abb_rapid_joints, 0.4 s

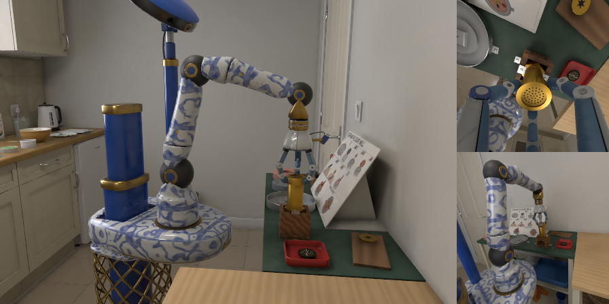R joints -12 6 1 103 0 71 91, 440 86 178, 0 0 -100, 21 -98 0, 51, tips 0 -31 146, 29 17 146, -30 17 146. Torso joints 458. Base. Camera 716 -934 468, -44 88 -20, 89 45 0
MoveAbsJ [-12.0,6.2,0.9,102.6,-0.3,71.4,90.9], vmax, fine, tool0;
g_MoveTo 50.6;
Set_thumb [0.0,-31.3,145.6];
Set_index [29.2,16.9,145.6];
Set_middle [-30.5,16.9,145.8];
Set_torso [458.3];
Set_base [0.0,0.0,0.0];

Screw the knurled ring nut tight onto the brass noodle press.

MoveAbsJ [-14.7,6.4,-2.2,102.3,-0.1,71.5,140.4], vmax, fine, tool0;
g_MoveTo 37.7;
Set_thumb [0.0,-29.2,145.1];
Set_index [26.6,15.2,145.1];
Set_middle [-27.2,15.5,145.5];
Set_base [0.0,-0.1,0.0];
